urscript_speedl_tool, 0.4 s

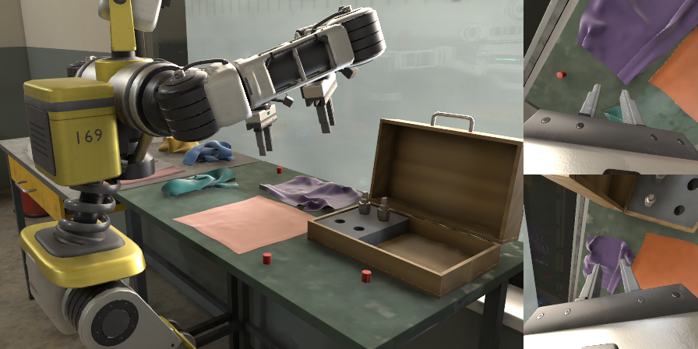R 158 223 1191, 24 95 20, -36 27 -89, 32. L 9 336 1414, 14 99 2, -42 8 -90, 36. Base. Camera 1207, 0 28 96, 100 1 0

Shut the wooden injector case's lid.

speedl(in_tool([0.110, -0.014, -0.117, 0.14, 0.10, 0.50]), a=5) # right
rq_move(186) # right
speedl(in_tool([-0.023, -0.055, 0.000, 0.00, 0.09, -0.61]), a=5) # left
rq_move(163) # left
set_base([0.000, 0.000, 0.000])
